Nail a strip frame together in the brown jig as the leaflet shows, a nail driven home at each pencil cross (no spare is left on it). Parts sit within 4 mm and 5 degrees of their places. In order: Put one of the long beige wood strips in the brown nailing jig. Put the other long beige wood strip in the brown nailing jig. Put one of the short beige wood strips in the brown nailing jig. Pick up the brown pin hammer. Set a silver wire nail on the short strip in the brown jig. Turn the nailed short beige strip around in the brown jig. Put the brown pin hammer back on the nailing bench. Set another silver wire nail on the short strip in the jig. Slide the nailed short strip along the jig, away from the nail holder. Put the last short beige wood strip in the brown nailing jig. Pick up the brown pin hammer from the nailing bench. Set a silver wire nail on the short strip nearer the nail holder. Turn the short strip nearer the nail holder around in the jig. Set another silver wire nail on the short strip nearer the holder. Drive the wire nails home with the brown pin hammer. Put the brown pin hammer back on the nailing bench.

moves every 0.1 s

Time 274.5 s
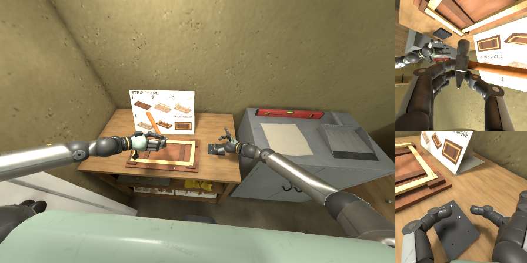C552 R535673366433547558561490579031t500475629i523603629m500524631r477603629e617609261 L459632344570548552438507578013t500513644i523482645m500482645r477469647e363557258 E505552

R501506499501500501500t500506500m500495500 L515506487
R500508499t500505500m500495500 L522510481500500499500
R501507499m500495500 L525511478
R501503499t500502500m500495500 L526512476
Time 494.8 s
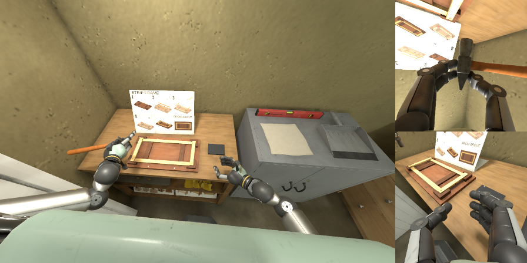C552 R534659320440542568575500566034t500473645i523525646m500524646r477525647e603621200 L405639344472534590405506468014t500517644i523486647m500487646r477422645e366579249 E505552

L508601464e530561489
L508570473
L500472506
L495428525
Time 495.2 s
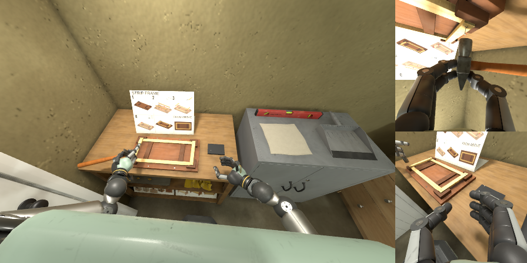C552 R534659321440542568575499566034t500473645i523525646m500524646r477525647e602621201 L406651340472534590405506468014t500518644i523485647m500487646r477422645e371591248 E505552

L496470514
L505559479e517535493
L508574470
L502488499
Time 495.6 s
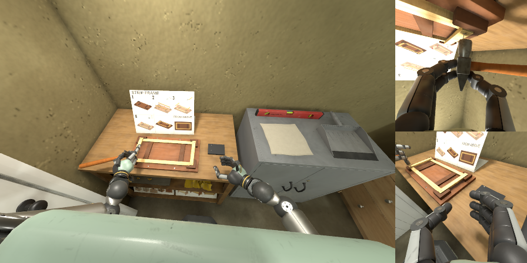C552 R534659321440542568575499566034t500473645i523525646m500524646r477525647e602621201 L406659337472532590405506468014t500518644i523485647m500487646r477422645e373594247 E505552

L497430522
L495456520
L504544486
L508583468e526550490
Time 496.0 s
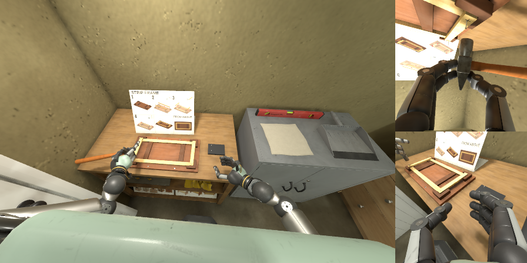C552 R534659320440543568575500566034t500473645i523525646m500524646r477525647e603621199 L407659337472534590405506468014t500518644i523486647m500487646r477422645e371589246 E505552

L503507491
L498437518
L495444524
L502526493
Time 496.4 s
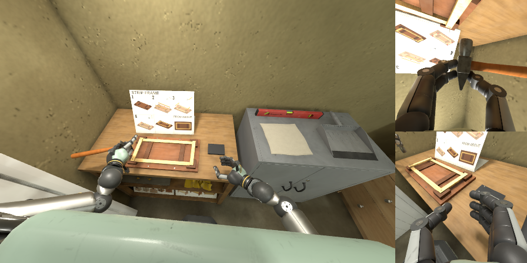C552 R534659320440542568575500566034t500473645i523525646m500524646r477525647e603621199 L406646341472535590405506468014t500518644i523486647m500487646r477422645e368583248 E505552

L508586468
L504527485e509517497
L498447513e480460511
L494436526
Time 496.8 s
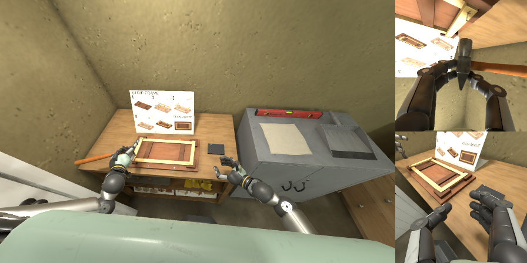C552 R534659321440542568575499566034t500473645i523525646m500524646r477525647e603621201 L405646342472533590405506468014t500518644i523486647m500486646r477422645e369588249 E505552

L501509500
L508582471
L506544479
L499457508
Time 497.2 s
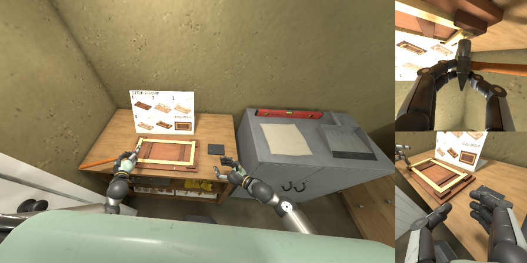C552 R534659321440542568575499566034t500473645i523525646m500524646r477525647e602621201 L407659337472534590405506469014t500518644i523485647m500487646r477422645e372594247 E505552

L494430526
L498488508e495490506
L507574474
L507559476
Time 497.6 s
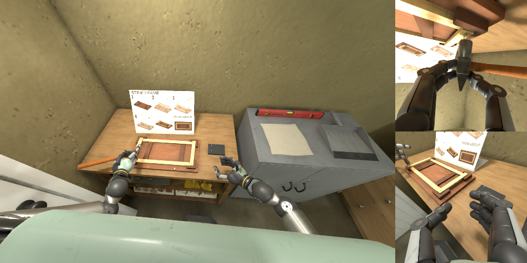C552 R534659320440542568575500566034t500473645i523525646m500524646r477525647e603621199 L406660337472531591406507468014t500518644i523485647m500487646r477422645e372592247 E505552

L500468505
L495428525
L496470515
L505560480e518535493
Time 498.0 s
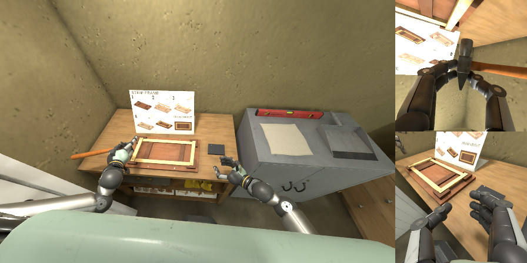C552 R534659320440543568575500566034t500473645i523525646m500524646r477525647e603621199 L406651340472535589405506468014t500518644i523486647m500487646r477422645e368584248 E505552

L508574470
L502488498
L497430521
L495456520
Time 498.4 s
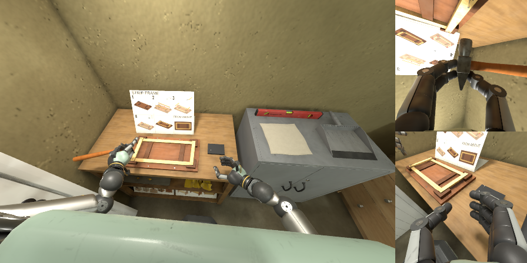C552 R534659320440542568575499566034t500473645i523525646m500524646r477525647e603621200 L405643343472533590405506468014t500518644i523486647m500486646r477422645e369586249 E505552

L504545486
L508583469e526551490
L503509491
L498437518
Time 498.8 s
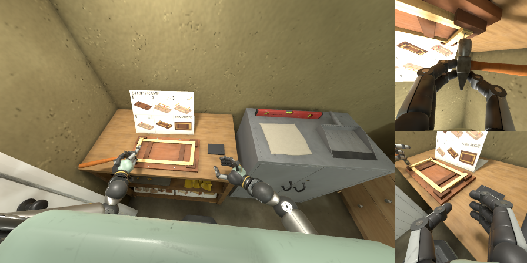C552 R534659321440542568575499566034t500473645i523525646m500524646r477525647e602621201 L406655338472534590405506469014t500518644i523485647m500487646r477422645e372593248 E505552

L495444524
L502526493
L508586468e527552489
L504527485
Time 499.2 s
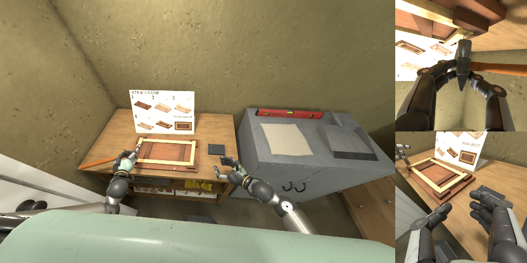C552 R534659320440542568575499566034t500473645i523525646m500524646r477525647e603621200 L406660337471531591406507468014t500518644i523485647m500487646r477422645e373594247 E505552

L499447513
L494436526
L500508501
L508582471
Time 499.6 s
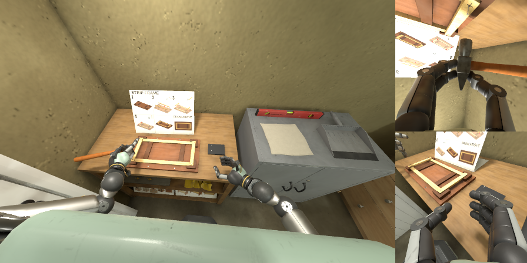C552 R534659320440543568575500566034t500473645i523525646m500524646r477525647e603621199 L406656338472535589405506468014t500518644i523485647m500487646r477422645e369586247 E505552

L506543479e514527494
L500457508e484469509
R499501502 L497501507503499500500e503506499
R499499503
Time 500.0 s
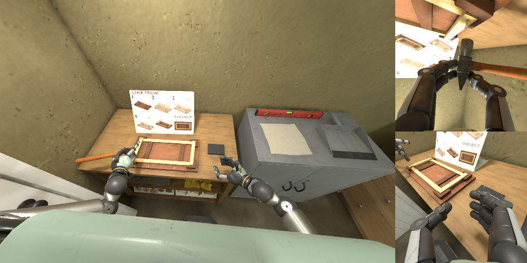C552 R534659320440542568575500566034t500473645i523525646m500524646r477525647e603621200 L406659338471530591406508468014t500518644i523486647m500487646r477422645e372591247 E505552

L502519492
hold
hold
hold
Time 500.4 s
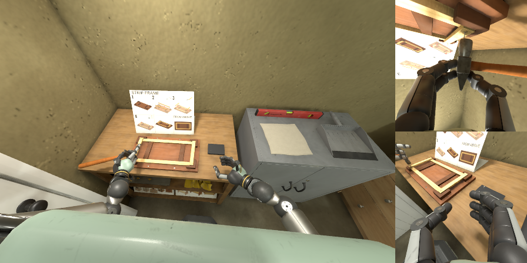C552 R534659321440542568575500566034t500473645i523525646m500524646r477525647e603621200 L406659338471530591406508468014t500518644i523486647m500487646r477422645e374595246 E505552

L500492502498500500500
L499481505e492488496
L498471508499501501500
L499468507498501501500
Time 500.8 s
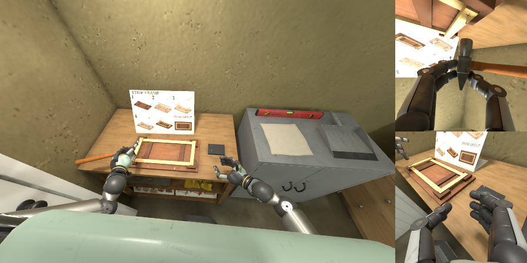C552 R534659320440542568575500566034t500473645i523525646m500524646r477525647e603621200 L406652340472532590405507468014t500518644i523486647m500487646r477422645e371591245 E505552

L500466508
L500468508498501500500
L499473506
L499477505
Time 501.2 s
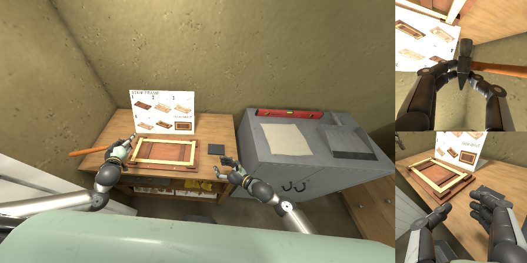C552 R534659320440542568575500566034t500473645i523525646m500524646r477525647e603621200 L405639344473535590405506469014t500518644i523486647m500487646r477422645e367581247 E505552

L500486502
L501494500500500501500
hold
hold
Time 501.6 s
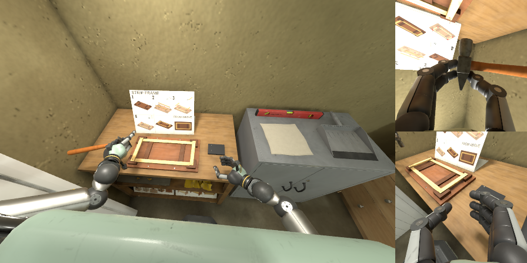C552 R534659320440542568575500566034t500473645i523525646m500524646r477525647e603621200 L405637344472535590405506469014t500518644i523486647m500487646r477422645e366579247 E505552

hold
hold
hold
L500499498
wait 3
L505551481499501500500
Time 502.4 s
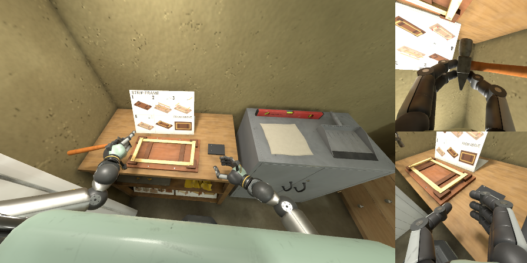C552 R534659320440542568575500566034t500473645i523525646m500524646r477525647e603621200 L405638344472534590405506469014t500518644i523486647m500487646r477422645e366579247 E505552

L510604463
L508564474498501500500
L499460510
L496430526
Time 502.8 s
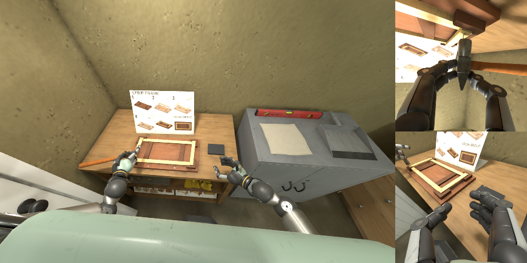C552 R534659321440542568575499566034t500473645i523525646m500524646r477525647e603621201 L406655339474536589405505470014t500518644i523485647m500487646r477422645e370589245 E505552

R500500502 L499487507e495490506
L507576473500500500500e523546490
L506552477
L499459508
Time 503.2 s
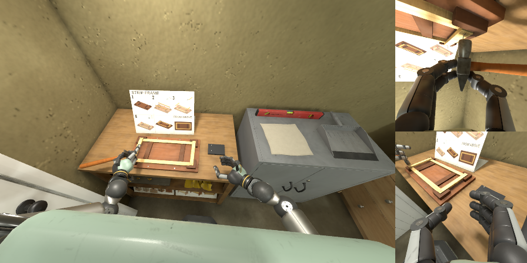C552 R534659321440542568575499566034t500473645i523525646m500524646r477525647e603621200 L406660337473534590405506469014t500518644i523485647m500487646r477422645e372593244 E505552

L496430524
L499487508
L507576474
L506553477
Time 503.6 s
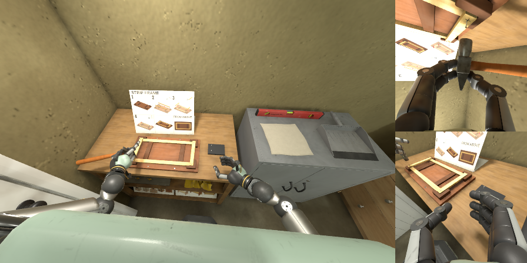C552 R534659320440543568575500566034t500473645i523525646m500524646r477525647e603621199 L406660337473536589405506469014t500518644i523486647m500487646r477422645e372592243 E505552

L499458508e487473509
L496430524
L498489508
L507577474
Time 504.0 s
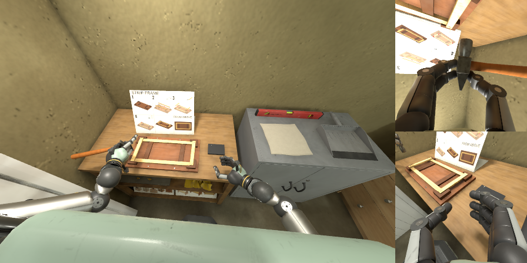C552 R534659320440542568575500566034t500473645i523525646m500524646r477525647e603621200 L406648341473536589405506470014t500518644i523486647m500487646r477422645e368585246 E505552

L506553477
L499459508
L496430524
L499488508e495491506
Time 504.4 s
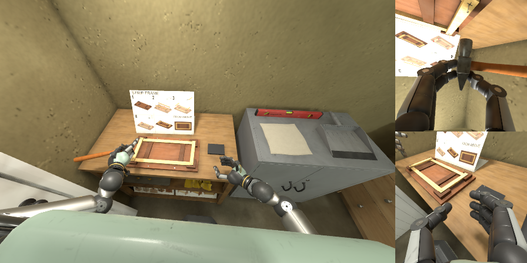C552 R534659321440542568575499566034t500473645i523525646m500524646r477525647e603621201 L406645342473536589405506470014t500518644i523485647m500487646r477422645e367583247 E505552

L507577473
L506554477
L498459508
L496431524
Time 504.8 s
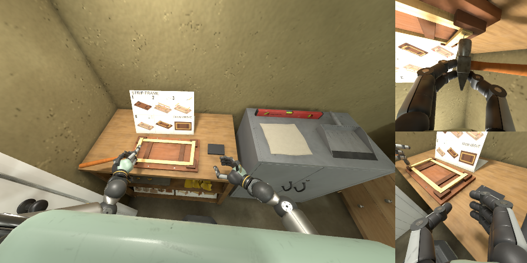C552 R534659321440542568575499566034t500473645i523525646m500524646r477525647e602621201 L406655339474536589405505470014t500518644i523485647m500487646r477422645e370589246 E505552

L499488508
L507575474e523545489
L506554477e517534492
L499459509e486473508
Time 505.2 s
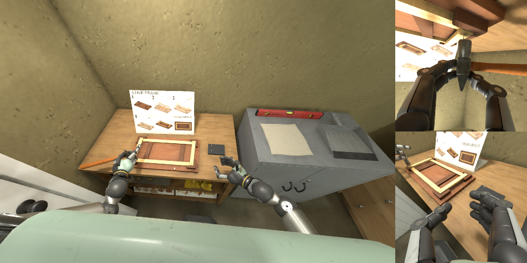C552 R534659321440542568575499566034t500473645i523525646m500524646r477525647e602621201 L406660337473534590405506469014t500518644i523485647m500487646r477422645e372593244 E505552

L495431524
L498487507
L507575474
L507553477
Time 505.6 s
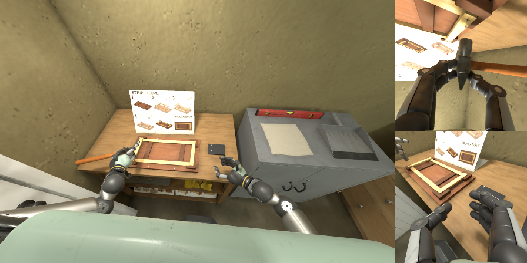C552 R534659320440543568575500566034t500473645i523525646m500524646r477525647e603621199 L406660337473536589405506469014t500518644i523486647m500486646r477422645e372592243 E505552

L499460508
L496431524
L499488508
L507575474e523546489
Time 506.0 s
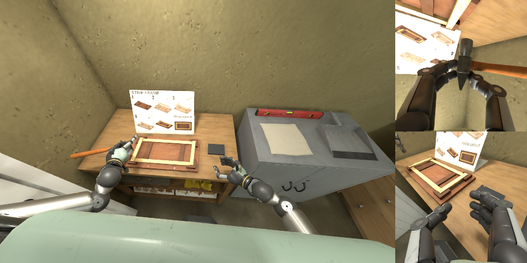C552 R534659320440542568575500566034t500473645i523525646m500524646r477525647e603621200 L406648341473536589405506470013t500517644i523486647m500487646r477422645e368585245 E505552

L506553477
L499460508
L496431524
L499489507
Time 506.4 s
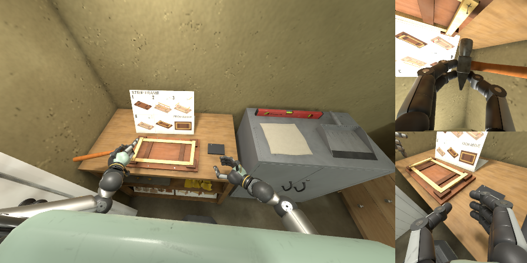C552 R534659321440542568575499566034t500473645i523525646m500524646r477525647e603621201 L405645342473536589405506470014t500518644i523486647m500487646r477422645e367583247 E505552

L507575474
L507555476
L499460508e488475509
L496431524
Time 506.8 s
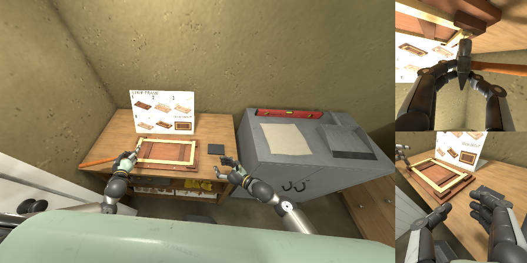C552 R534659321440542568575499566034t500473645i523525646m500524646r477525647e602621201 L406655339474536589405505470014t500518644i523485647m500487646r477422645e370589246 E505552

L498487508
L507577473
L506553477
L499459508
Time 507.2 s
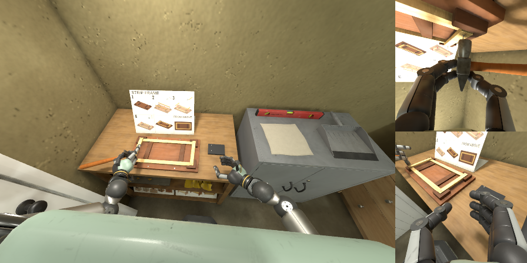C552 R534659321440542568575499566034t500473645i523525646m500524646r477525647e603621200 L406660337473534590405506469014t500518644i523485647m500487645r477422645e372593244 E505552

L496430524
L498486509e495490506
L507578474e524547489
L507554477
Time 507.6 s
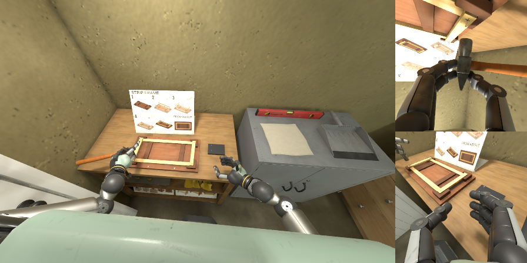C552 R534659320440543568575500566034t500473645i523525646m500524646r477525647e603621199 L406660337474536589405506469014t500518644i523486647m500487646r477422645e372592243 E505552

L499458508
L495430524
L498487508
L507576474e523546488
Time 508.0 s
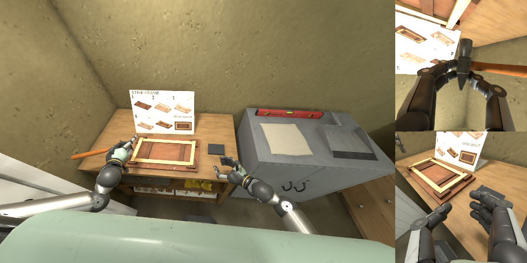C552 R534659320440542568575500566034t500473645i523525646m500524646r477525647e603621200 L405648341473536589405506469014t500518644i523486647m500487646r477422645e368585245 E505552

L507555476
L499459508
L495423526
L495435525
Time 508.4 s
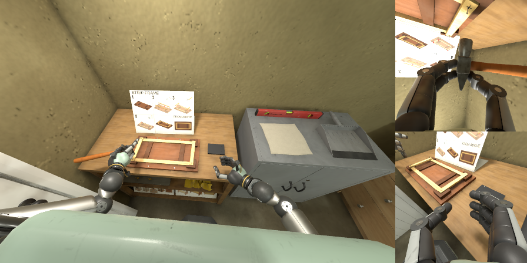C552 R534659321440542568575499566034t500473645i523525646m500524646r477525647e603621201 L405645342473536589405506469014t500518644i523485647m500487646r477422645e367583247 E505552

L500477507
hold
hold
hold
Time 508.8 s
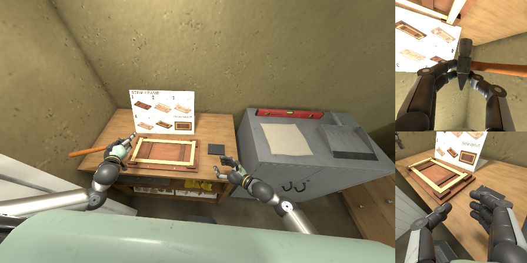C552 R534659320440542568575499566034t500473645i523525646m500524646r477525647e603621200 L405639343474536589405506470014t500518644i523485647m500487646r477422645e366579247 E505552

L504548483501501501500
L508599466501502502500e531565484
L508567473501502502500
L499465509
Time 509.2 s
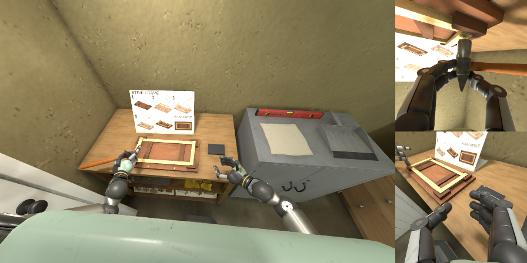C552 R534659321440542568575499566034t500473645i523525646m500524646r477525647e603621201 L407661337474532591404505471014t500518644i523485647m500487646r477422645e373594244 E505552

L495428526
L498477511
L507566476e522542490
L508567472
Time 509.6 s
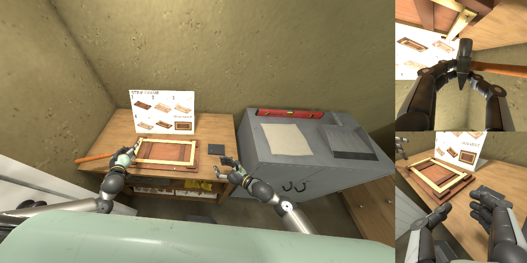C552 R534659320440543568575500566034t500473645i523525646m500524646r477525647e603621199 L407659337475535590404504471014t500518644i523486647m500487646r477422645e371591243 E505552

L500474504
L495428524
L496469515
L505560480
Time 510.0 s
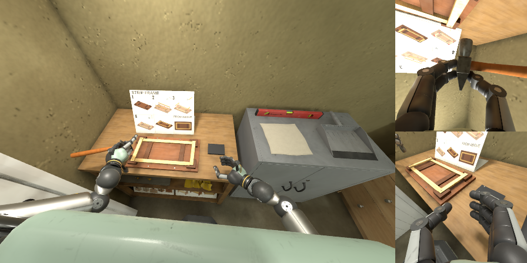C552 R534659320440542568575500566034t500473645i523525646m500524646r477525647e603621200 L406646342475534590404504472014t500518644i523486647m500487646r477422645e368584246 E505552

L508573470
L501485499e497493504
L497429522e475449517
L496462518e488476509
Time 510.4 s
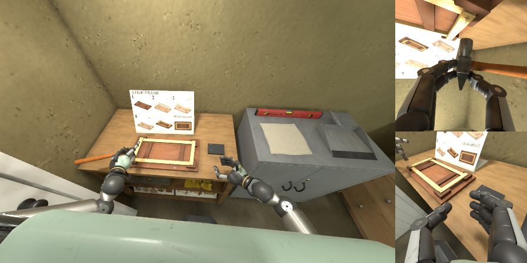C552 R534659321440542568575499566034t500473645i523525646m500524646r477525647e603621201 L406647342475534591404504472014t500518644i523486647m500487646r477422645e368585247 E505552

L505552483e517533491
L508580469e527552485
L502498495e502502499
L496433519e477452513
